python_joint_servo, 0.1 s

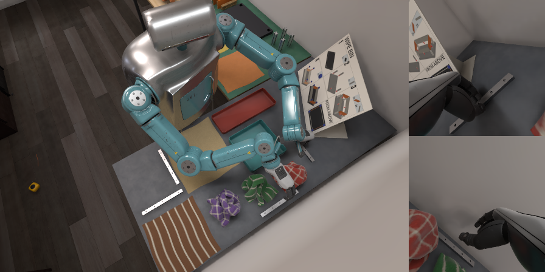R joints 65 5 -48 81 -1 -91 58, 665 -80 898, 20 -6 -98, 94 -28 21, 35, tips 41 36 123, 22 90 126, 4 83 129. L joints 85 16 -94 63 47 -94 121, 624 203 774, 0 0 -100, -36 -93 0, 9, tips 15 -37 122, 19 -61 124, 5 -62 124. Torso joints 234. Base. Camera 605 -402 1781, -32 30 -90, 74 67 -5
right.servo_j([1.140, 0.087, -0.830, 1.414, -0.009, -1.587, 1.007])
right.gripper.move(0.035)
right.move_thumb(0.041, 0.036, 0.123)
right.move_index(0.022, 0.090, 0.126)
right.move_middle(0.004, 0.083, 0.129)
left.servo_j([1.478, 0.274, -1.647, 1.095, 0.828, -1.632, 2.111])
left.gripper.move(0.009)
left.move_thumb(0.015, -0.037, 0.122)
left.move_index(0.019, -0.061, 0.124)
left.move_middle(0.005, -0.062, 0.124)
torso.move(0.234)
base.move(0.000, 0.000, 0.000)

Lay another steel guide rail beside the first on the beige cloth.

right.servo_j([1.140, 0.086, -0.829, 1.410, -0.008, -1.585, 1.007])
right.gripper.move(0.038)
right.move_thumb(0.064, 0.096, 0.079)
right.move_index(0.027, 0.141, 0.100)
right.move_middle(0.004, 0.150, 0.106)
left.servo_j([1.477, 0.272, -1.647, 1.088, 0.828, -1.630, 2.109])
left.gripper.move(0.000)
left.move_thumb(0.019, -0.063, 0.110)
left.move_index(0.020, -0.042, 0.117)
left.move_middle(0.005, -0.053, 0.120)
